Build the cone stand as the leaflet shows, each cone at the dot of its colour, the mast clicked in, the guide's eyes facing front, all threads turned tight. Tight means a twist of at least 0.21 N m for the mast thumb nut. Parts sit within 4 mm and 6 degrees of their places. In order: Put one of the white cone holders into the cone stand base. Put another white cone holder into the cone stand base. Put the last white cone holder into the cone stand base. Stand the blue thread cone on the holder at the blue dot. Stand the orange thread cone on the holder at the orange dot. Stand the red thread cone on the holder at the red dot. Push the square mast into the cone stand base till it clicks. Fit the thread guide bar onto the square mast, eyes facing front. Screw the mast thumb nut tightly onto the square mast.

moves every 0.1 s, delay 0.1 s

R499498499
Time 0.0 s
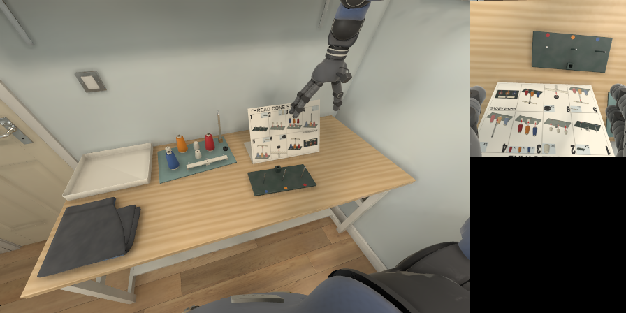C545 R581584401499600500402499480152t500408677i515590678m485590678e643466314 E488545

R499498499 E507500
E526502
E554504
E586506
E614507
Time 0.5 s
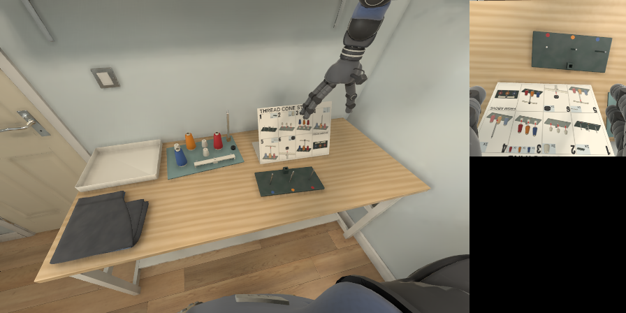C545 R603584389499600500400499493152t500408677i515590678m485590678e653466294 E496545

E638508
E654509
E663510
E662510
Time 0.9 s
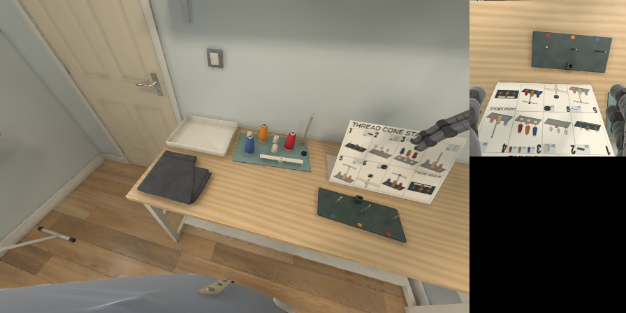C547 R675583307500600500413499550152t500408677i515590678m485590678e663465200 E530547

E654510
E637509
E612507
E582505
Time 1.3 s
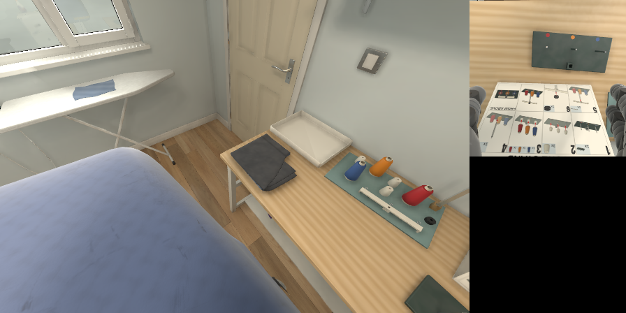C549 R686582187500600501461499592152t500408677i515590678m485590678e612464109 E567550

E550503
hold
hold
hold
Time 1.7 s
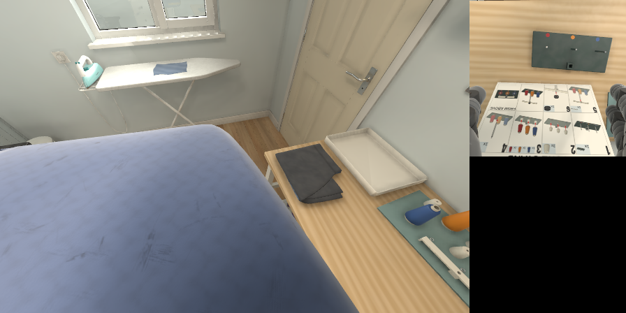C550 R672582148500600501483499598152t500408677i515590678m485590678e582464088 E580550

hold
hold
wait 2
B500505506
B499515517
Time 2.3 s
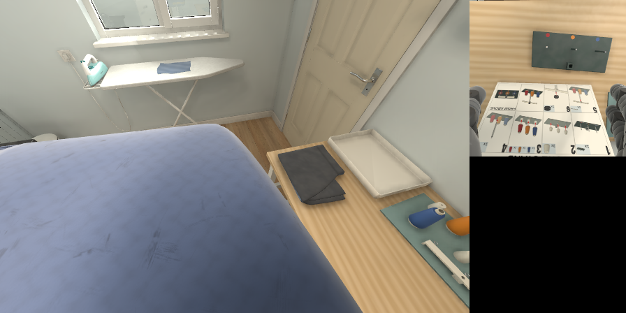C550 R671582147500600501483499599152t500408677i515590678m485590678e581464089 E580550

B499527530
B498538542
B497547552
B496554561
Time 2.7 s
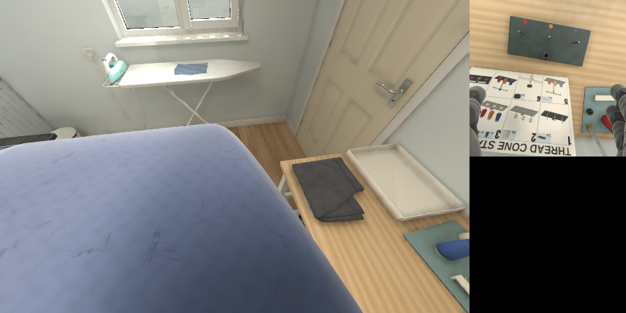C550 R671582148500600501483499599152t500408677i515590678m485590678e581463090 E580550

B495561568
B494564572
B494566574
B495566573
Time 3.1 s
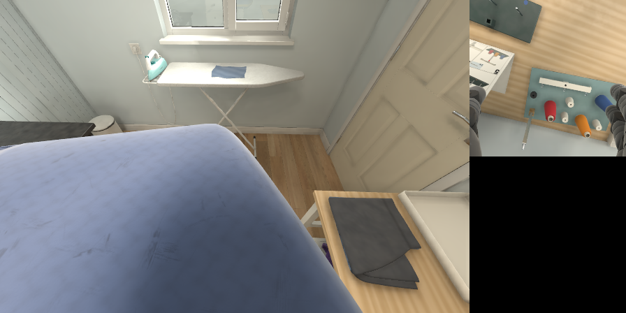C550 R671582147500600501483499599152t500408677i515590678m485590678e581464088 E580550

B495563570
B495557564
B496549555
B498540545
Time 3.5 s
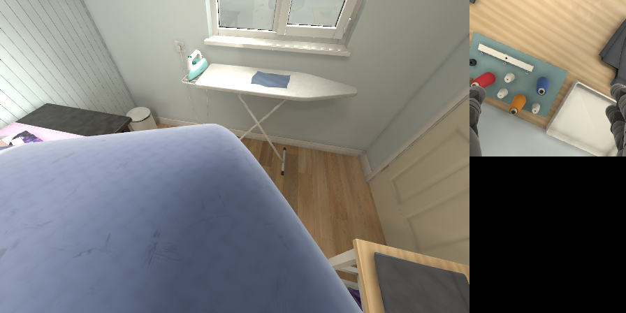C550 R671582146500600500483500599152t500408677i515590678m485590678e581464086 E580550

B499529533
B499519521
hold
hold
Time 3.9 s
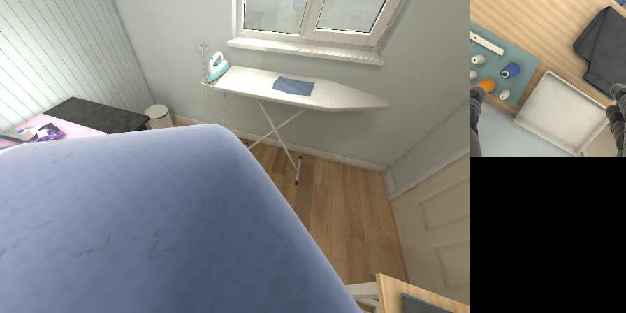C550 R671582145500600500483500599152t500408677i515590678m485590678e581464086 E580550

hold
hold
hold
hold
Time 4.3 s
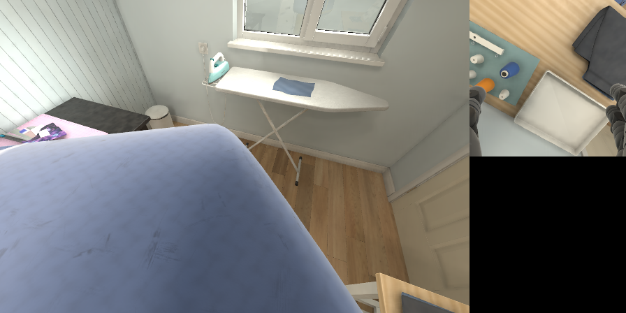C550 R671582147500600501483499599152t500408677i515590678m485590678e581464088 E580550

hold
hold
hold
hold
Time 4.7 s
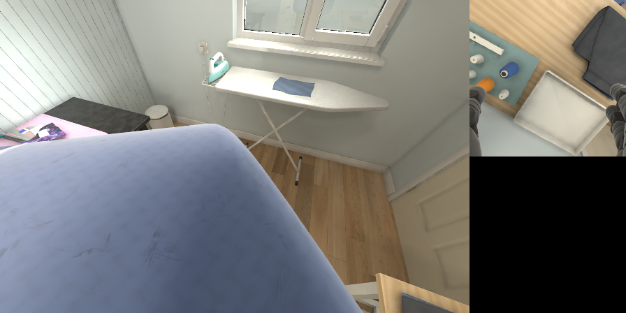C550 R671582147500600501483499599152t500408677i515590678m485590678e581464088 E580550

E498500
E486498
E466496
E440492
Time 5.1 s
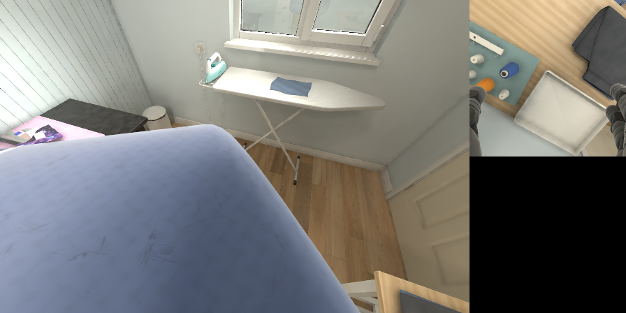C550 R675582155500600501478499598152t500408677i515590678m485590678e589464092 E577550

E413489
E388485
E366483
E349480
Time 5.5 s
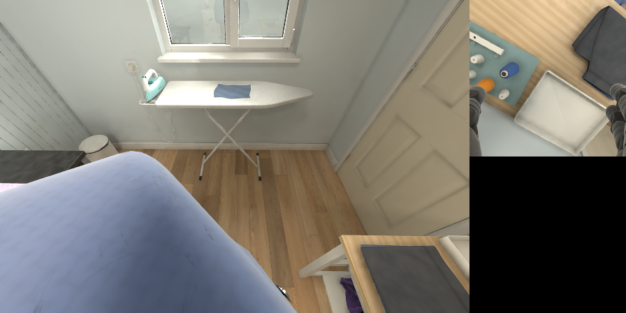C547 R691583234500600500439499579152t500408677i515590678m485590678e639465140 E552547

E335479
E326477
E322477
E323477
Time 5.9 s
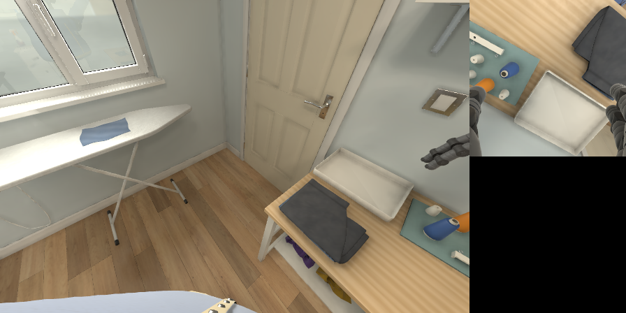C541 R641585358499600500402499518152t500408677i515590678m485590678e665467253 E511541

E330478
E342479
E359481
E379484
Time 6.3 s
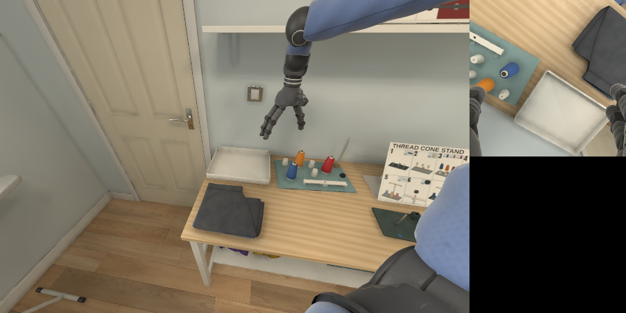C536 R525587415499600500413499451152t500408677i515590678m485590678e611469351 E470536

E403487
E430491
E458495
hold
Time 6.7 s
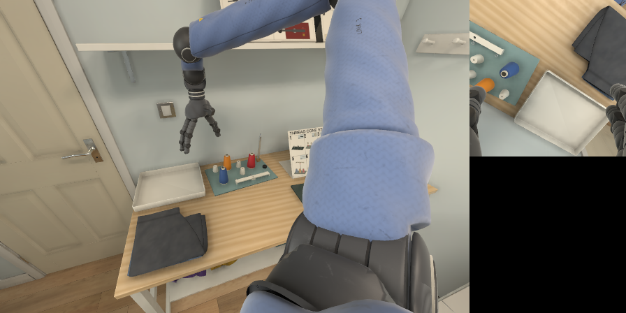C534 R459588411500600500436499423152t500408677i515590678m485590678e562470381 E450533

hold
hold
hold
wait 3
R500501498
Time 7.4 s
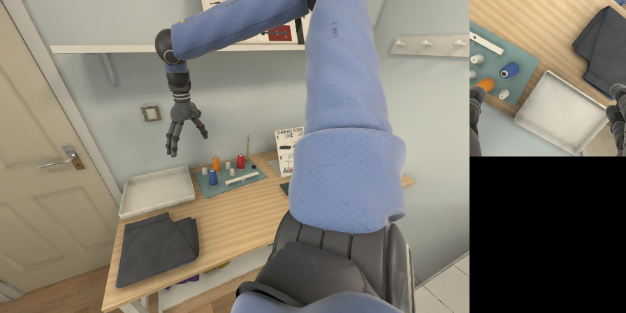C534 R454588410500600500438499422152t500408677i515590678m485590678e557470382 E448533

R500506498e500510502
R500512498e500517501
R501518499e500523501
R500522499e499525503
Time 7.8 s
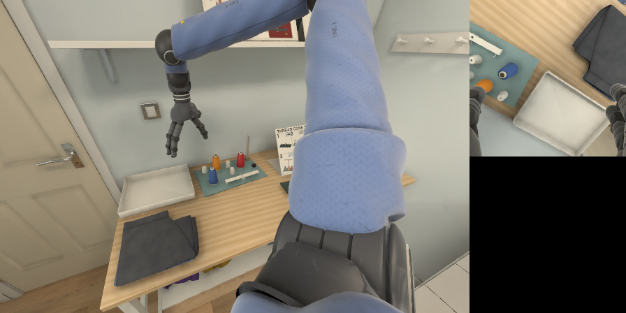C534 R454588410500600500438499422152t500408677i515590678m485590678e557470382 E448533

R500526498e499526504
R500523498e499525503
R500521498e500525503
R500518498e500523502
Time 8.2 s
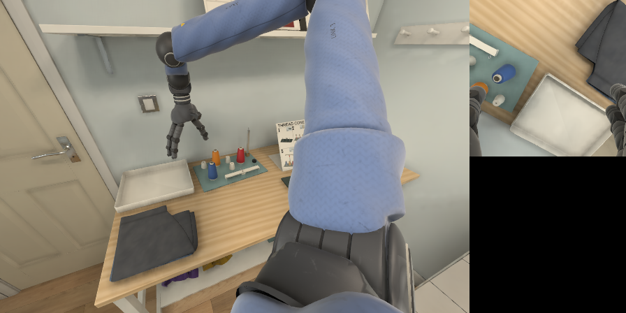C534 R454590410500600500438499422152t500408677i515590678m485590678e557471383 E448533

R501519498e500522502
R500518498e500522502
R500518498e499522502
R500517499e500522501
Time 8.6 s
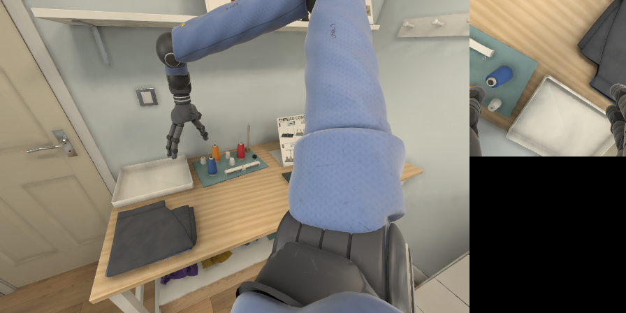C534 R454590410500600500438499422152t500408677i515590678m485590678e557471383 E448533

R500520499e500524502
R500520498e500524502
R500519498e500523502
R500518498e500523502
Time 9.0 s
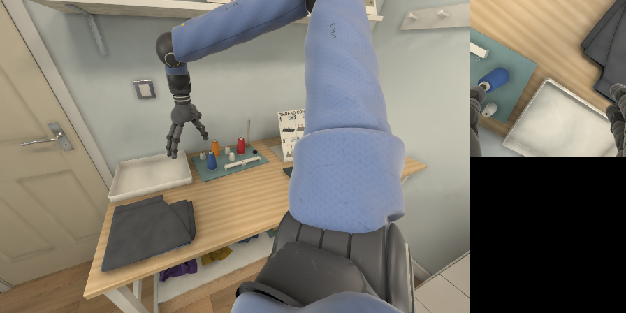C534 R454590410500600500438499422152t500408677i515590678m485590678e557470383 E448533

R500518499e500523502
R501518499e500522501
R501517499e500522501
R500513498e500520500
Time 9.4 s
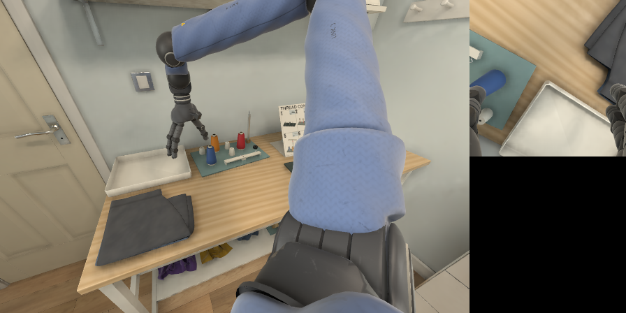C534 R454589410500600500438499422152t500408677i515590678m485590678e557470383 E448533

R500507498e500513500
Re499506501
hold
hold
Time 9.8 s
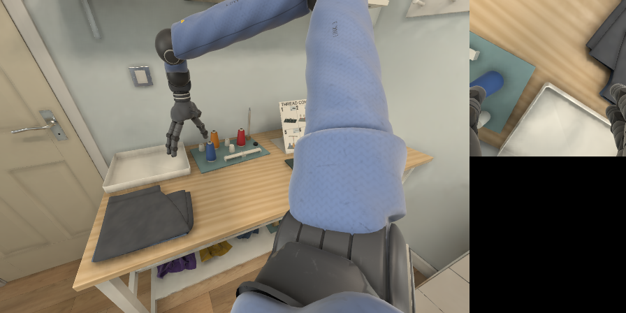C534 R454588410500600500438499422152t500408677i515590678m485590678e557470382 E448533

R500499499
hold
R500499500t500507500i500494500m500494500
R500500502t500512500i500488500m500488500
R500502506t500511500i500489500m500489500
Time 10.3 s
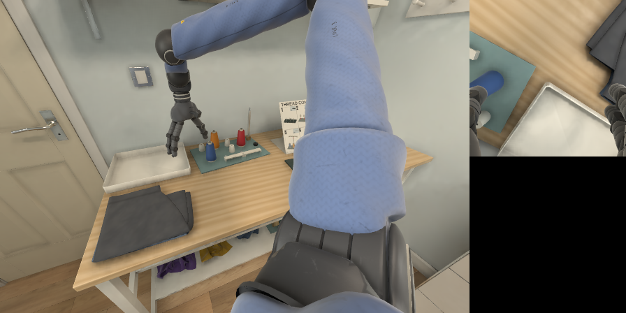C534 R454588411500600500438499422146t500415677i515584679m485584679e557470383 E448533

R500504510t500509499i500490499m500490499
R500506514t500507500i500489500m500489500
R500507517500499500500t500506500i500489500m500489500
R500508520500498500500t500506500i500488500m500488500
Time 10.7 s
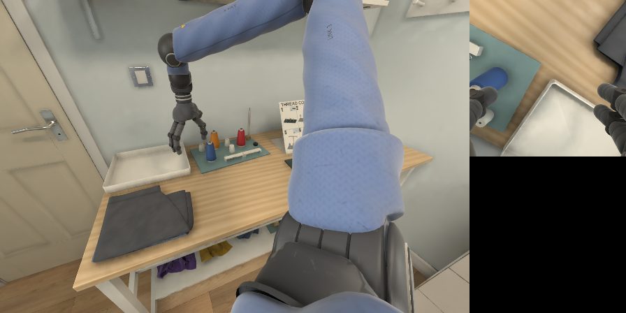C534 R454591417500600499438499421122t500425677i515570678m485570678e555471384 E448533

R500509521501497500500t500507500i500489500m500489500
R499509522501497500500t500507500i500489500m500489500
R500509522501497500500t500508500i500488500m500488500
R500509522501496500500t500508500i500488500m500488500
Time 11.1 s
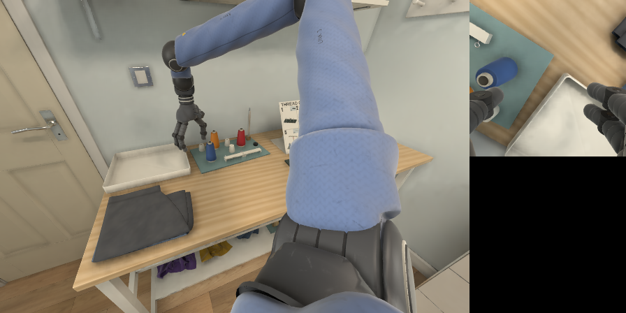C534 R453596427500600499442499419100t500434677i515556678m485556678e551473386 E448533

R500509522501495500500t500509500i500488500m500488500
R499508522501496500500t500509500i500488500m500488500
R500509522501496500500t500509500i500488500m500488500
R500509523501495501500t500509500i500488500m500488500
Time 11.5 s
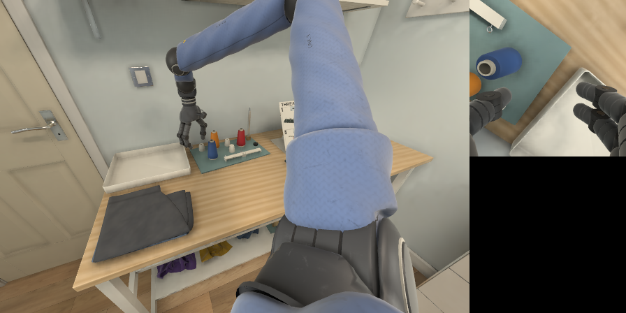C534 R453600437500600499447500415075t500445677i515542678m485542678e546476389 E448533

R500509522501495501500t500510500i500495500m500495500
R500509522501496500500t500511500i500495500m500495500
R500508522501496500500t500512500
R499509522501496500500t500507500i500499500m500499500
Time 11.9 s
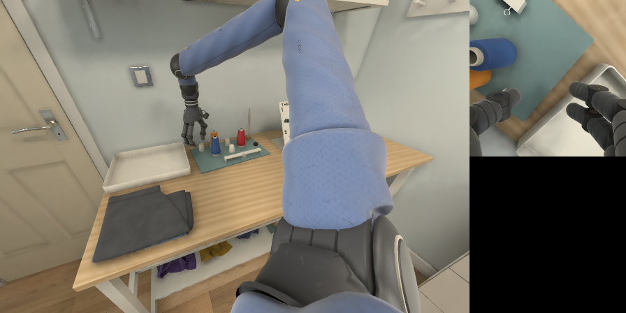C534 R453605448500600500454500411055t500457677i515535678m485535678e542478391 E448533

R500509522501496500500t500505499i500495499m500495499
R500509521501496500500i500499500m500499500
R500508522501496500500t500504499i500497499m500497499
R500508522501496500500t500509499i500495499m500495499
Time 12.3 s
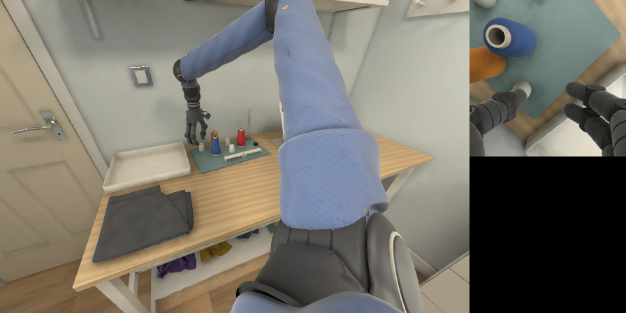C534 R453610458500600500459500409047t500463676i515532678m485532678e536481393 E448533

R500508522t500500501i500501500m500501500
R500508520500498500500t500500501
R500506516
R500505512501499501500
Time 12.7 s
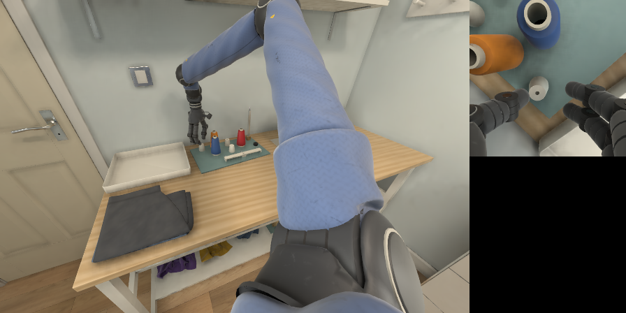C534 R453614467501600499462499407045t500465677i515532678m485532678e530485395 E448533

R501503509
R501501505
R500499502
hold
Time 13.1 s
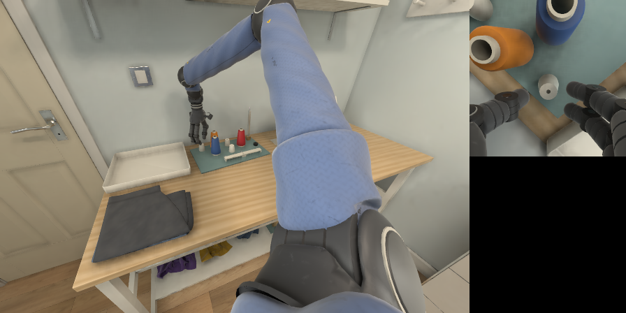C534 R453615470500600500462500407045t500465677i515533678m485533678e530486396 E448533

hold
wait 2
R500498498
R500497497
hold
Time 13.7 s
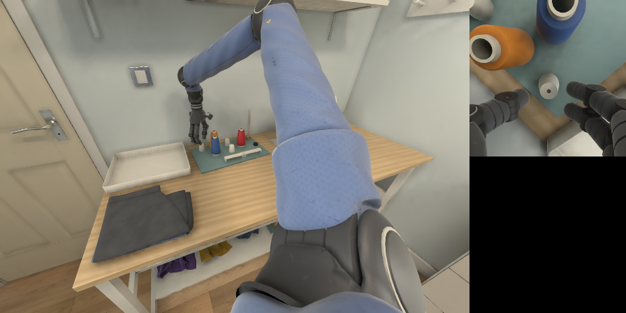C534 R453615470500600500462500407045t500465677i515533678m485533678e530486396 E448533

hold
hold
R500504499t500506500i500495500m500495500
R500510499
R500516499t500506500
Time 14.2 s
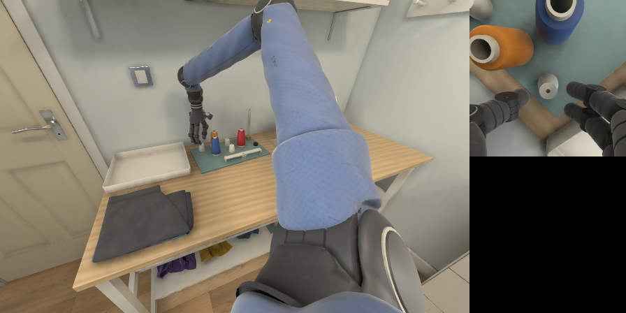C534 R453617470500600500462500407041t500468677i515531678m485531678e530487397 E448533

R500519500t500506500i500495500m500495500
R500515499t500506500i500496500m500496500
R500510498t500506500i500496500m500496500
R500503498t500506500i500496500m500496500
